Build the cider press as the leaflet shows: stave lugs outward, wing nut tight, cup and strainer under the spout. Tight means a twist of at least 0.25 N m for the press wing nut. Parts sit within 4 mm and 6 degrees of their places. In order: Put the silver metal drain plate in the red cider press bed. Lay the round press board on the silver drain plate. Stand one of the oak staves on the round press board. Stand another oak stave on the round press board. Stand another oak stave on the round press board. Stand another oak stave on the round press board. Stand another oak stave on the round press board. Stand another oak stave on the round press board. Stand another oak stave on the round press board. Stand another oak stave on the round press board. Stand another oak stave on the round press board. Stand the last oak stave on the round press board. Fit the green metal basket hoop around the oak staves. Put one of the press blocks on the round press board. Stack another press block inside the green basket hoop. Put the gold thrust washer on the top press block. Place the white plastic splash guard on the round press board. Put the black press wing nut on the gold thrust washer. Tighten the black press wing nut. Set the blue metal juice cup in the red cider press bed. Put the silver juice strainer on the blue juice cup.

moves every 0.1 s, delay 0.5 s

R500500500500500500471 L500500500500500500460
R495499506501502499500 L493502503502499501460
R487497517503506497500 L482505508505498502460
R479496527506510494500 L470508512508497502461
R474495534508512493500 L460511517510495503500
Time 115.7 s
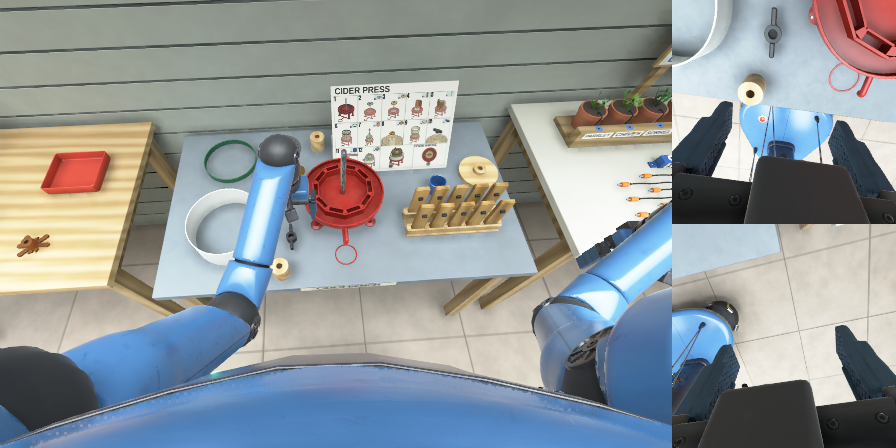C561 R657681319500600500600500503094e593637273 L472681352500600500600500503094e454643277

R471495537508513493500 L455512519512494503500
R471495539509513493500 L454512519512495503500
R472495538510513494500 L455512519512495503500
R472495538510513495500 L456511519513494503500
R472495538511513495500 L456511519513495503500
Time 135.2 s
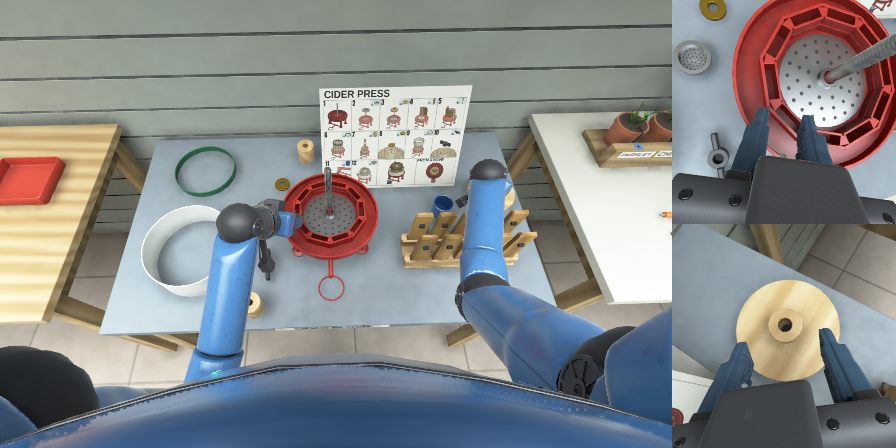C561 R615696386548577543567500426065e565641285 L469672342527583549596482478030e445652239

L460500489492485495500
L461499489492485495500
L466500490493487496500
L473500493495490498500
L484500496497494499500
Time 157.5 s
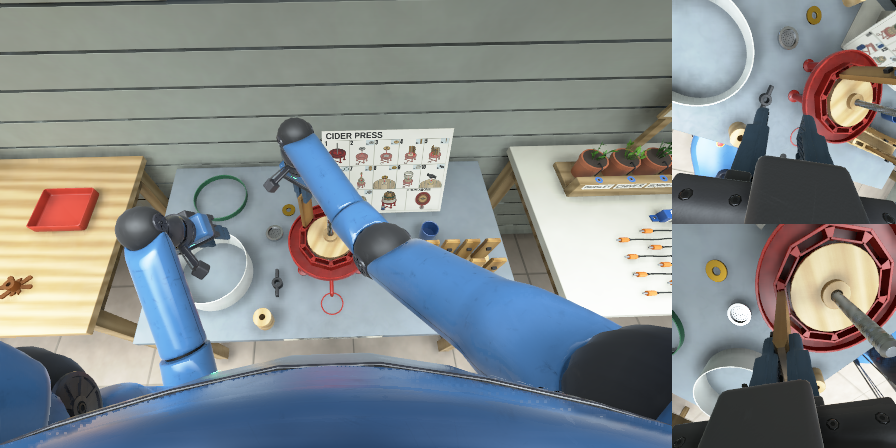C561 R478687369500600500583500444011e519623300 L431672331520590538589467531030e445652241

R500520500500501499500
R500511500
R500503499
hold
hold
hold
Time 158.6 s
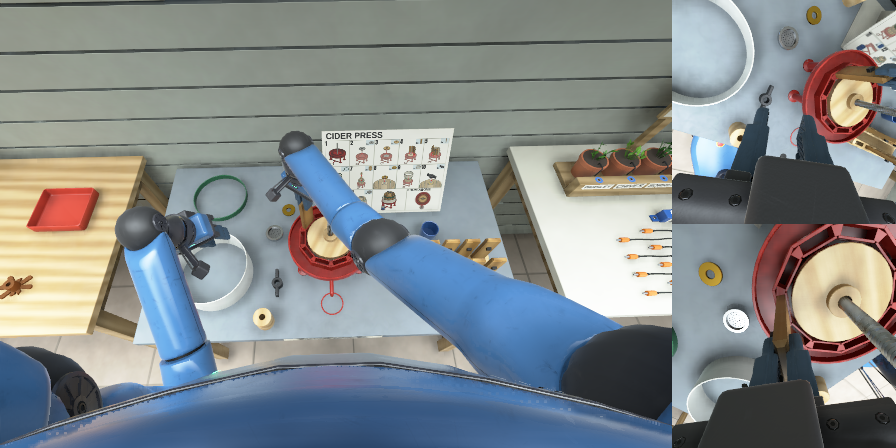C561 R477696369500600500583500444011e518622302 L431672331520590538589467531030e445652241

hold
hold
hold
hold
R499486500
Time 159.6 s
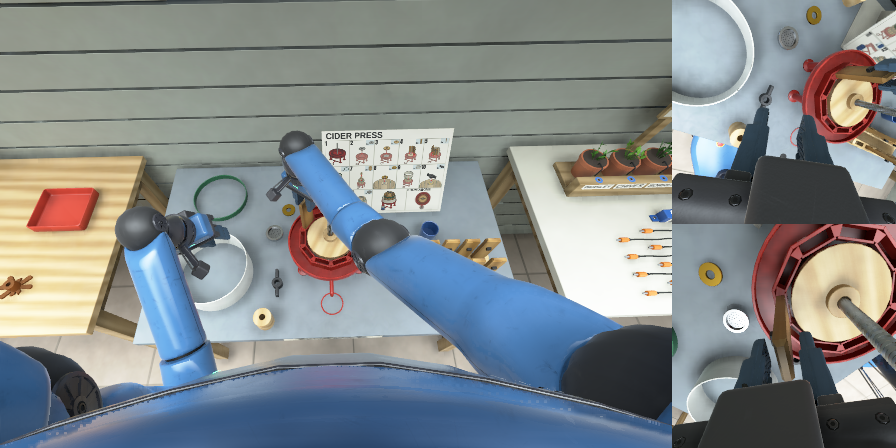C561 R478695369500600500583500444030e518622301 L431672331520590538589467531030e445652241

R551510496500516500500
R549514490499516500500
R548517486499517499500
R547518484500517499500
R546519483500517499500
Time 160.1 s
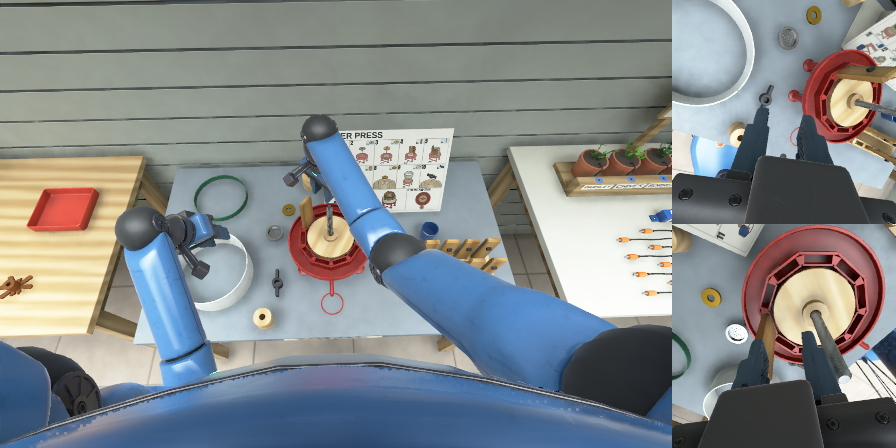C561 R496686371500600501571501430034e529630297 L431672331520590538589467531030e445652241

R545520483500517500500
R545521482500517500500
R545521482500517500500
R544521481500517499500
R543520481500517499500
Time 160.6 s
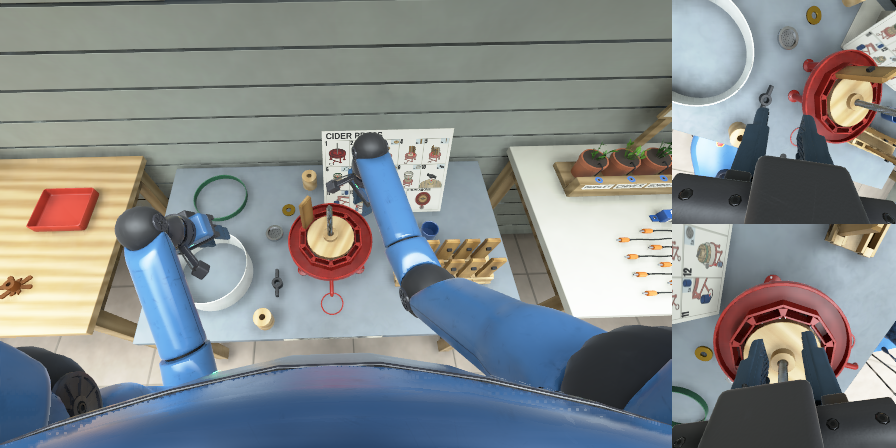C561 R523696363500600500546500411034e542641286 L431672332520590538589467531030e445652241

R538518483500515500500
R531516486500512500500
R517509491500507499500
R505502497
R500500500
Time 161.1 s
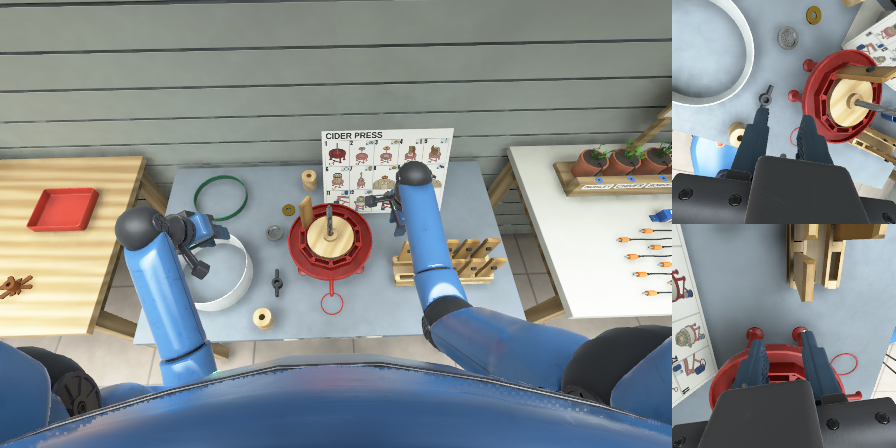C561 R547707353500600500515500401034e551647273 L431672331520590538589467531030e445652241

hold
R500501500
R500509500
R500518500
R499522500500499500500
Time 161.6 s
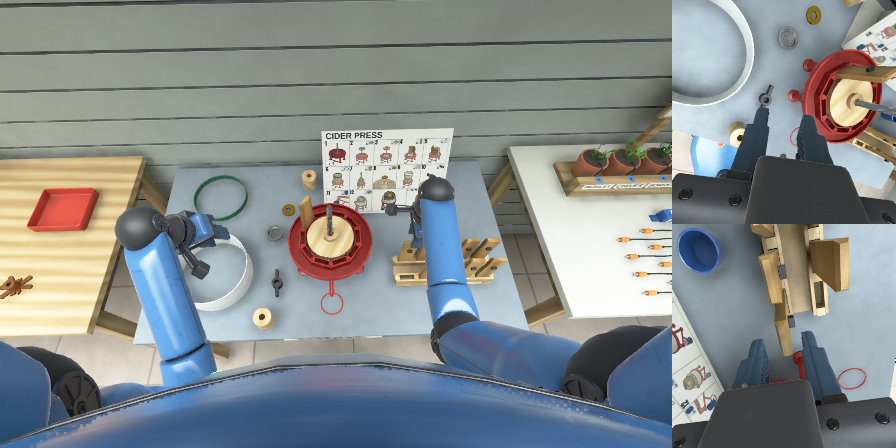C561 R555711349500600500503500400034e553648270 L431672331520590538589467531030e445652241

R499521500
R500512500
R500503500
hold
R500500500500500500466
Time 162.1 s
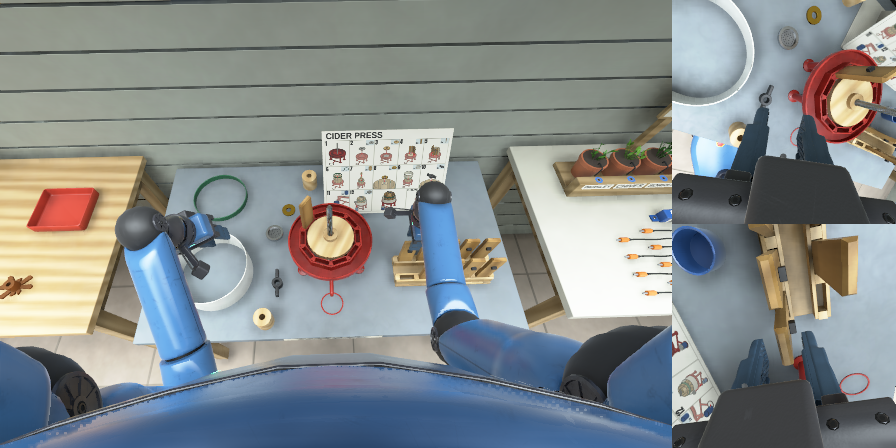C561 R555718349501600500504500400034e553648271 L431672332520590538589467531030e445652241

R500500500
hold
hold
hold
hold
hold
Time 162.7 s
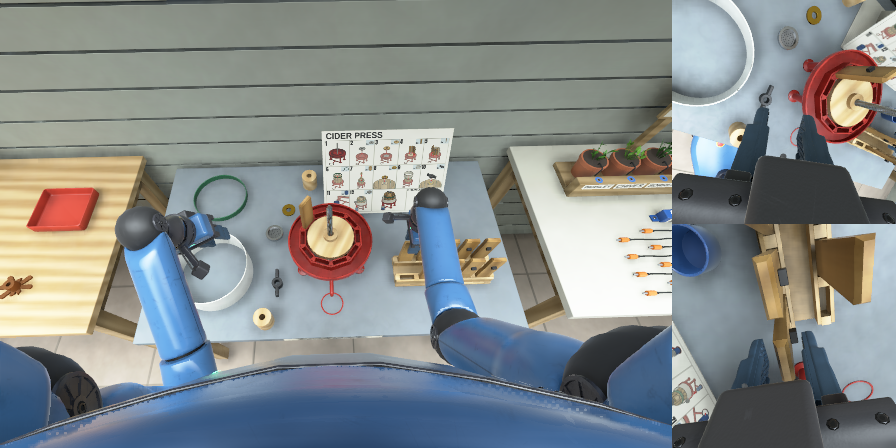C561 R555722349501600500504500400034e553647271 L431672332520590538589467531030e445652241

hold
R500485500
R500471500
R497464501500496500500
R494464502500491500500
R490473504500486500500
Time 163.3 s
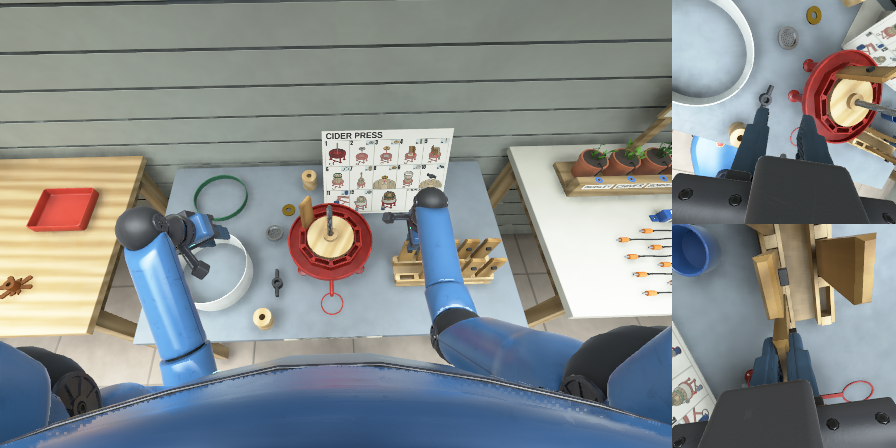C561 R555721349501600500504500400011e553647271 L431672331520590538589467531030e445652241

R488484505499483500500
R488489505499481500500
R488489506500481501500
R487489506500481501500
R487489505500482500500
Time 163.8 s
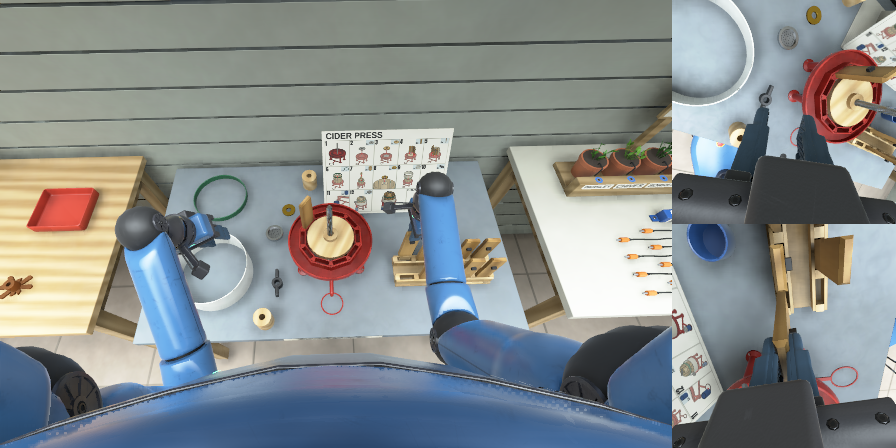C561 R553705351501600500516500401011e553648271 L431672332520590538589467531030e445652241

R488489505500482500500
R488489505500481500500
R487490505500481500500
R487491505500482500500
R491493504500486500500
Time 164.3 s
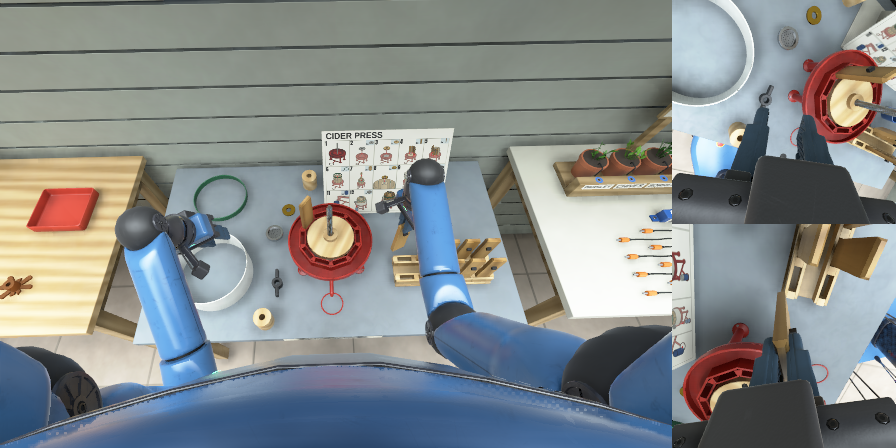C561 R546699353500600500550500413011e551646274 L431672331520590538589467531030e445652241

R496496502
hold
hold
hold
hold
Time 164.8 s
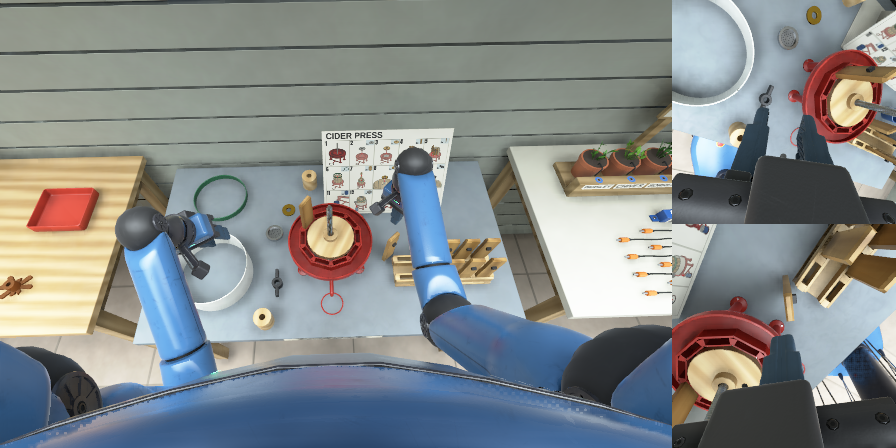C561 R539694356500600500576500435000e549645277 L431672331520590538589467531030e445652241

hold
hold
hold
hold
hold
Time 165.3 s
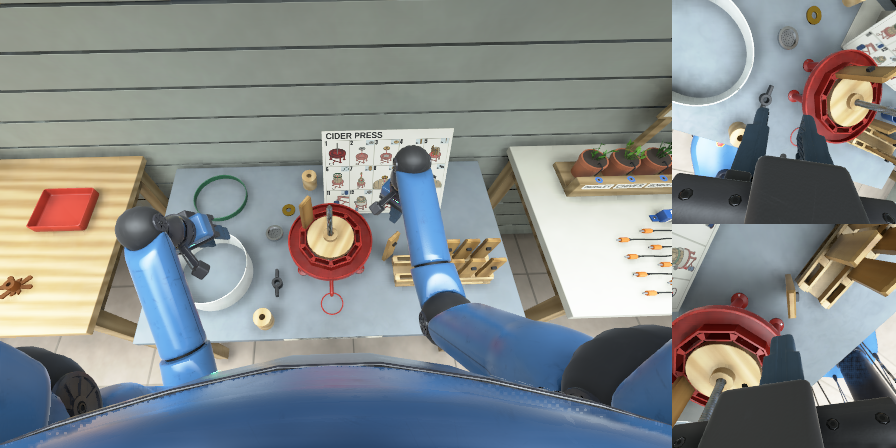C561 R539694356500600500576500435000e549645278 L431672331520590538589467531030e445652241

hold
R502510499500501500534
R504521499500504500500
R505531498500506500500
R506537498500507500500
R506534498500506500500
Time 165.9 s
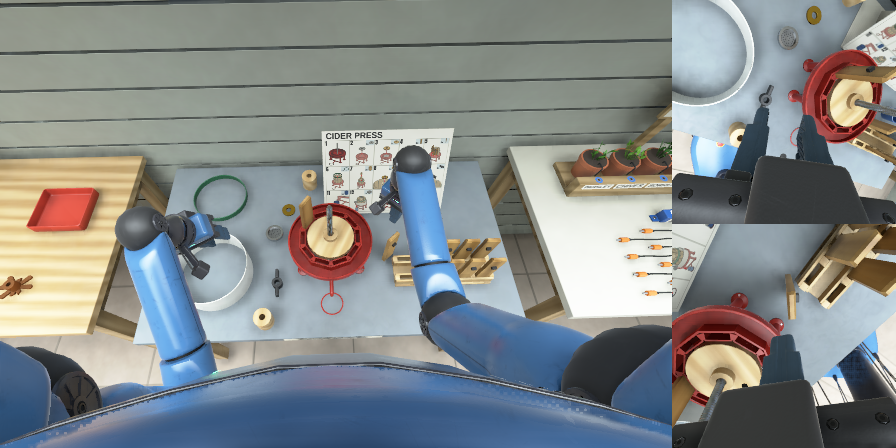C561 R539694356500600500576500435000e549645278 L431672331520590538589467531030e445652241

R504525498501504500500
R502512499
R501503499
R500500500
hold
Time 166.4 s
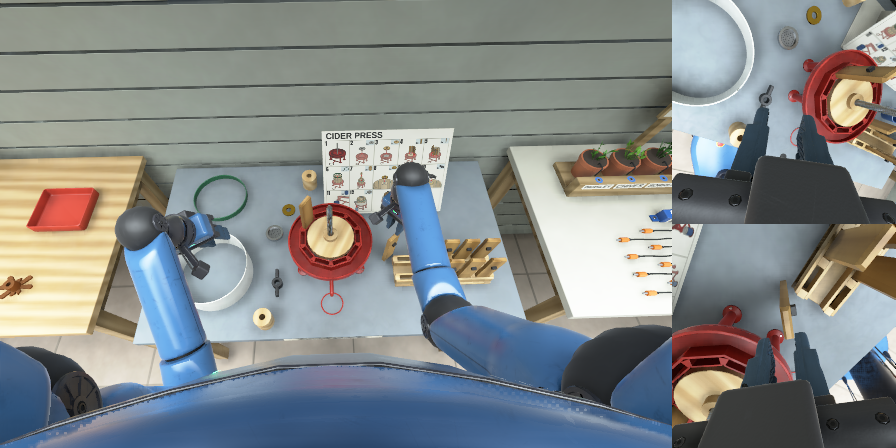C561 R542710355500600499569499428034e550646276 L431672331520590538589467531030e445652241

R500501500
R500509500500501501500
R500518500
R500522500500500500500
R500520500
R500512500
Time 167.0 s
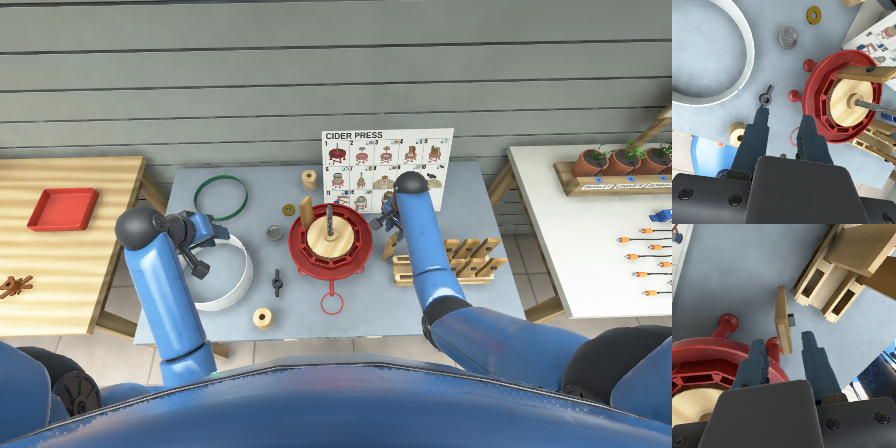C561 R542714355500600500568500427034e550646276 L431672332520590538589467531030e445652241

hold
R500500499
R500500499500500500466
hold
hold
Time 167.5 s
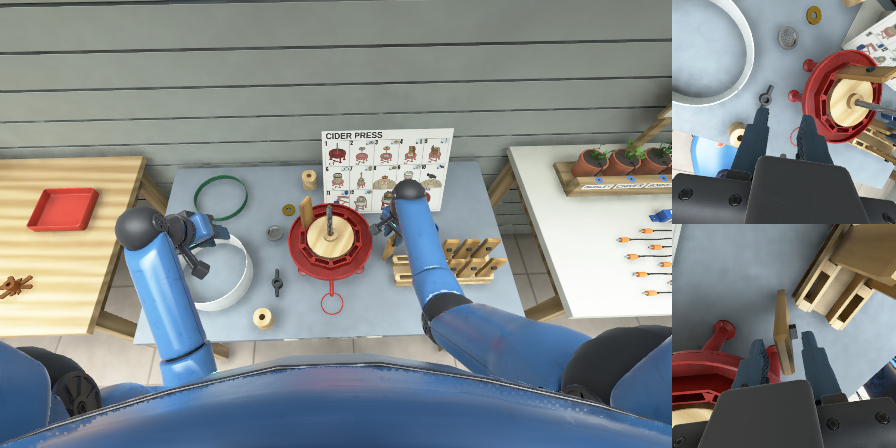C561 R542723355500600500568500426034e550645278 L431672331520590538589467531030e445652241

hold
hold
hold
hold
hold
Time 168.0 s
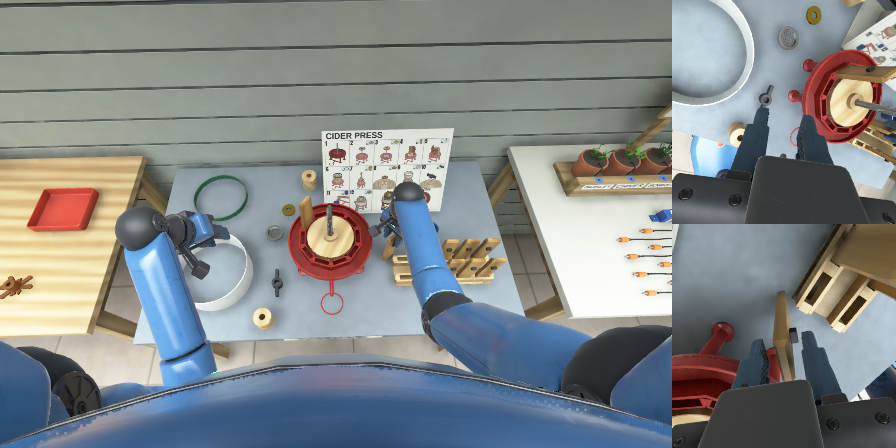C561 R542723355500600500568500426034e550645278 L431672331520590538589467531030e445652241

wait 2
R500485500
R500471500500499500500
R498463501500496500500
R497463503500491500500
R495471505499486500500
R494482506499483500500
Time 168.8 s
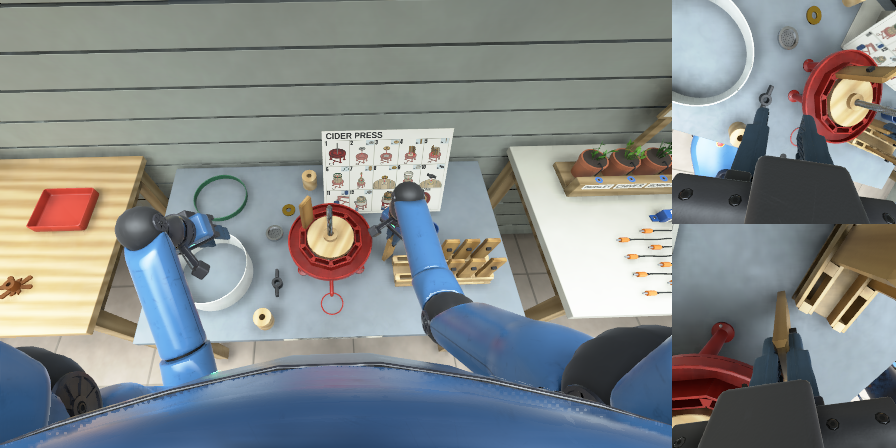C561 R542723355500600500568500426011e550645277 L431672331520590538589467531030e445652241

R494486507500482500500
R494487507500481500500
R494487506500481500500
R493486506500481500500
R493486506500481500500
